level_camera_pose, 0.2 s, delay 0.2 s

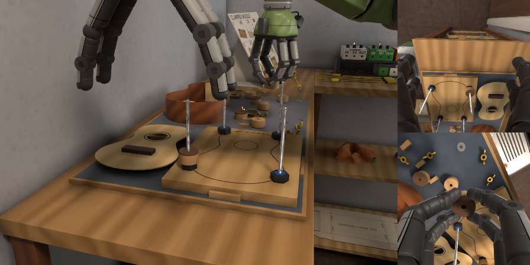R 168 158 792, 0 100 1, 65 1 -76, 7, tips 19 -10 146, 18 12 146, -18 11 146, -18 -12 146. L -45 72 362, 0 100 0, -96 0 29, 126, tips 18 74 147, 18 -74 147, -18 -74 147, -18 74 147. Base. Camera 293, 0 34 94, 100 0 0
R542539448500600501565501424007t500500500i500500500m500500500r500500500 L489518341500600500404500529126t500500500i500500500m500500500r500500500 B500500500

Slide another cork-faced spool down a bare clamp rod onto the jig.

R537528425500600500565500424000t499507497i500488495m500489496r500513495
